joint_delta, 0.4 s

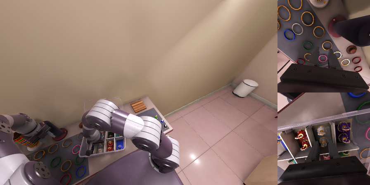R joints -48 36 26 90 0 28 65, 336 114 888, 0 0 -100, 30 95 0, 30. L joints 26 32 17 84 0 47 -161, 465 383 989, -1 0 -100, 71 -71 0, 30. Torso joints 738. Base. Camera 16 -34 1617, 64 -32 -70, -44 -90 0

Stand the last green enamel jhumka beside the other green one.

R501455486521501538498500 L500499500501500500500500 B500500500
